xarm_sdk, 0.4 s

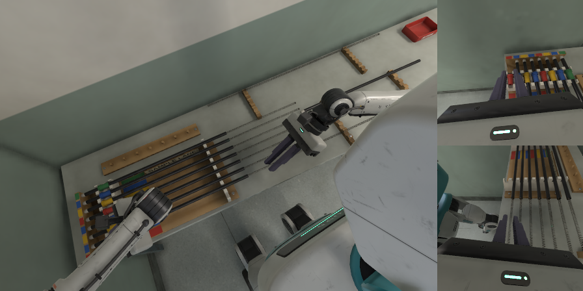R 336 -60 67, -6 72 -69, 97 -12 -20, 17. L 367 457 113, 7 73 -68, 100 -7 3, 20. Base. Camera 201 147 775, 37 -13 -92, -50 -86 -8
right.set_servo_cartesian([335.7, -59.5, 66.5, -163.6, -43.8, 71.6])
right.set_gripper_position(110)
left.set_servo_cartesian([366.6, 456.7, 113.3, 177.2, -47.4, 88.1])
left.set_gripper_position(133)
base.move(0.0, 0.0, 0.0)

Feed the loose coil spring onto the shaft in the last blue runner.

right.set_servo_cartesian([324.2, -158.2, 64.5, -163.4, -43.7, 71.5])
left.set_servo_cartesian([375.1, 440.2, 135.3, 169.6, -26.1, 106.7])
